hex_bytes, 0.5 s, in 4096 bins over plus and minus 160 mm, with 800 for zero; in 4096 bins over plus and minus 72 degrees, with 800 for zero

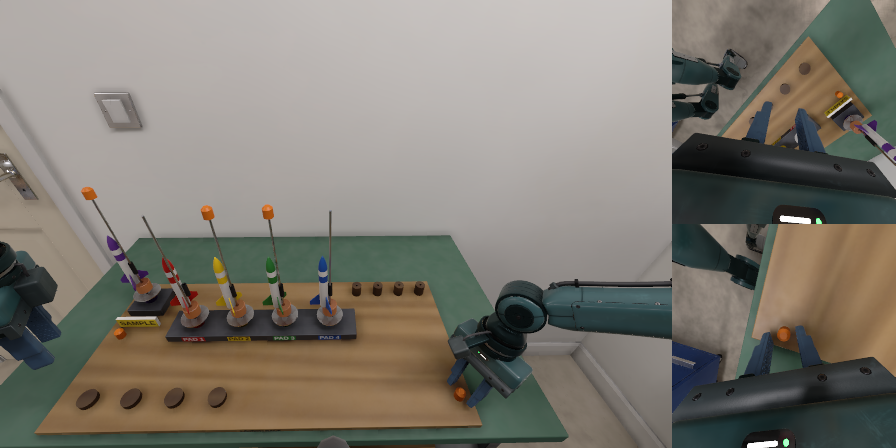R 235 535 235, -21 97 -13, -52 1 86, 33. L -397 346 207, -3 100 -2, -51 0 86, 34. Base. Head 0 35. Camera 575, 0 57 82, 100 0 0

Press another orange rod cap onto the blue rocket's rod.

7E780286A800800800B3B800800800800800800B04800800800800800
